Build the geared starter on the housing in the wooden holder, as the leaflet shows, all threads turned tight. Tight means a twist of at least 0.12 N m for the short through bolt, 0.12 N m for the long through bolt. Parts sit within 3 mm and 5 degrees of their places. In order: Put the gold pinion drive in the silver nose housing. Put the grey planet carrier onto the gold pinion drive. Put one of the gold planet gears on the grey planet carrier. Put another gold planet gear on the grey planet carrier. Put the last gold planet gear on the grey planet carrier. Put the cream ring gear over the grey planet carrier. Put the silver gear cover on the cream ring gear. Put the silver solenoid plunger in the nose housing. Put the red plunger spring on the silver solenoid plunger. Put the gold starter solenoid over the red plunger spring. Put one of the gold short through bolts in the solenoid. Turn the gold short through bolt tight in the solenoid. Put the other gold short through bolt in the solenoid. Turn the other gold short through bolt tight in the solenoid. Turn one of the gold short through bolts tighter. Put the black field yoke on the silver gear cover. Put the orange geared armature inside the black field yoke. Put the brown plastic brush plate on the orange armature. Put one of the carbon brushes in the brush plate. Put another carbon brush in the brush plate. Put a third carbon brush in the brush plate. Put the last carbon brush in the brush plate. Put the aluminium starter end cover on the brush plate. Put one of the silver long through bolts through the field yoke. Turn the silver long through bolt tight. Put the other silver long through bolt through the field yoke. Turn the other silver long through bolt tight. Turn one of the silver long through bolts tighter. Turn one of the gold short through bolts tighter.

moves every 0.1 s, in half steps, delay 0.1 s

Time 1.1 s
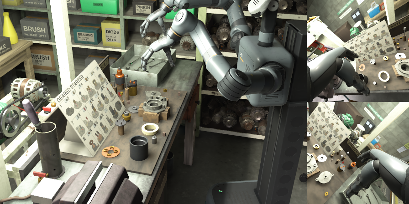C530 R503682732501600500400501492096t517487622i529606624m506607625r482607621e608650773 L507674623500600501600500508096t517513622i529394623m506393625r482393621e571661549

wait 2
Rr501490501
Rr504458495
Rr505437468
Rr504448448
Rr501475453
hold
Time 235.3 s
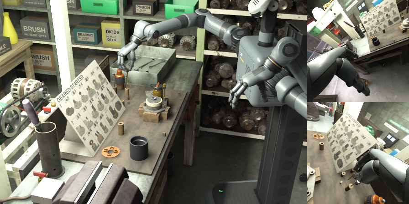C530 R470716702504599484413496452007t517535623i524557624m506558625r487542557e567670765 L584674545500600501600500508096t517513622i529394623m506393625r482393621e661697535

R559468490500430498500
R560468478500430498500
R559470468500432498500e485498487
R559470460500430498500e476498480
R556468455500430498500e467500473
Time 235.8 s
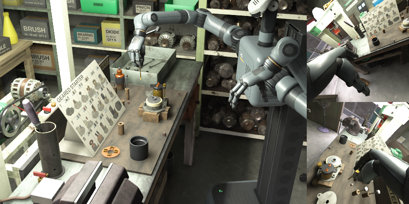C530 R486708698513599490457496410006t517535623i524557624m506557625r486542557e568670765 L584674545500600500600500508096t517513622i529394623m506393625r482393621e661697535

R556472453500432498500
R550480455500438498500
R535500469500458498500
R519520484500478498500
R508520495
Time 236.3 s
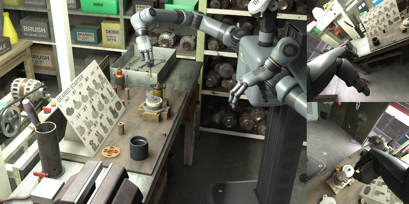C530 R498703688517598497506496400006t517535623i524557624m506558625r486542557e560671758 L584674545500600501600500508096t517513622i529394623m506393625r482393621e661697535

R502508500500498498500
hold
hold
hold
R500508500500500502500
R502518500501500506500t501514495i500495498r500501500
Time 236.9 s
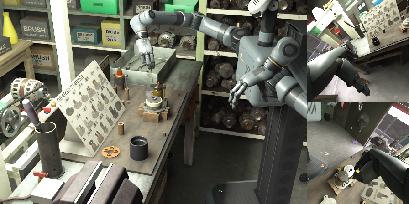C530 R499705687518598497509496400006t517535623i524557624m506558625r486542557e559672758 L584674545500600501600500508096t517513622i529394623m506393625r482393621e661697535

R502518502501500506500
R502514502
R500510500
R500510500t500509497i500497499m500492496
R500510500
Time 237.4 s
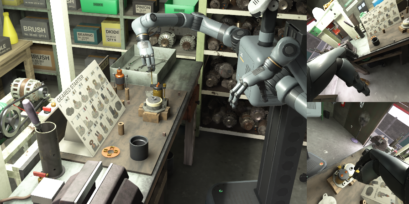C530 R499709688515599498509496400006t517535623i524557624m506558625r486543557e560673759 L584674545500600500600500508096t517513622i529394623m506393625r482393621e661697535

R500508500
R500506500
hold
hold
hold
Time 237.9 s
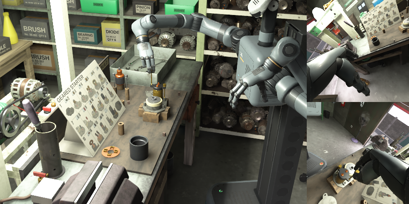C530 R499711688515599498509496400007t517534623i524557624m506557624r486543557e560674759 L584674545500600500600500508096t517513622i529394623m506393625r482393621e661697535

R500516500
R500534500
R502542500e507508505
R502538500e504504504
R500522500
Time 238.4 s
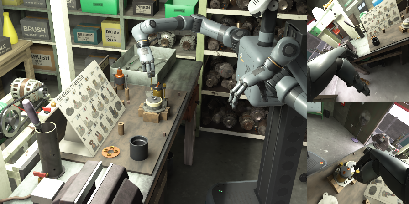C530 R499718687515599498509496400007t517534623i524557624m506557624r486543557e561675760 L584674545500600500600500508096t517513622i529394623m506393625r482393621e661697535

hold
hold
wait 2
R500510500
R500522500500500502500
R502524498
